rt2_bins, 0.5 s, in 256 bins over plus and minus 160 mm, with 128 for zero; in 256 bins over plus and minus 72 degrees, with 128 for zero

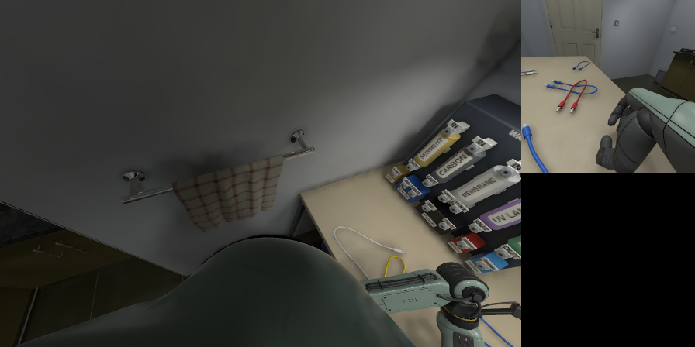R 70 -553 42, -14 -47 -87, -96 26 1, 11, tips 22 35 129, 23 78 130, 8 52 89, -13 49 80. Base. Head 9 54. Camera 103 11 744, 59 9 -80, 15 -99 0

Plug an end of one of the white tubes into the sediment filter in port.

0 128 128 128 128 128 128 230 128 128 128 128 128 128 128 128 128 128 128 128 144 130 152 128 128
